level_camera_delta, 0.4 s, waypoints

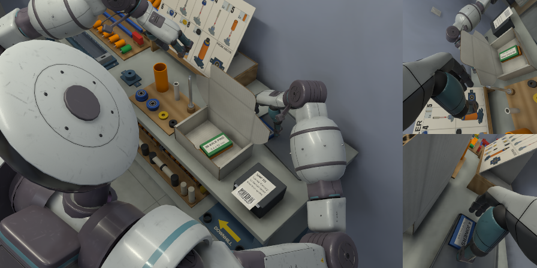R 219 988 820, 1 100 0, -59 0 81, 100, tips 21 -2 153, 30 118 155, 6 118 155. L -92 755 926, 19 91 37, -89 0 45, 36, tips 21 -30 153, 30 -86 154, 6 -86 154. Base. Camera 1895, 0 79 61, 100 0 0

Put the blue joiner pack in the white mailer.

R500520500500500500499t500500500i500500500m500500500 L500500500500500500501t500500500i500500500m500501500 B500500500
